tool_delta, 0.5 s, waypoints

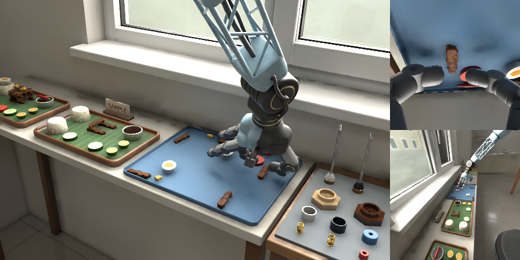R 173 504 810, 11 90 42, -87 -12 48, 27, tips 0 -26 158, 30 125 157, 0 24 160, -30 125 157. Camera 1336, 1 45 89, 100 -2 0

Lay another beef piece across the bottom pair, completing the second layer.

R507497517500500500490t500505500i500500500m500494500r500500500
